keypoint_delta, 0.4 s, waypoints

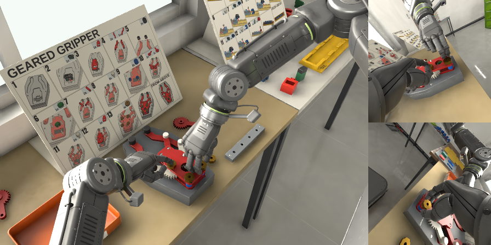R 50 623 465, 1 100 2, -63 2 -78, 24, tips 13 21 104, 20 57 106, 6 58 105, -8 35 50, -18 34 45. L -53 635 427, 32 94 9, -40 22 -89, 0, tips 27 -65 79, 24 -92 102, 4 -33 53, -8 -32 49, -19 -32 46. Base. Camera 701, 1 72 69, 100 -1 0

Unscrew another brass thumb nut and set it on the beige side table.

R500499499518500478482499513t500500500i500501499m500500500r500500503l501499504 L500503501499501496499502497t500500500i498506501m500500500r500500500l500500501 B500500500
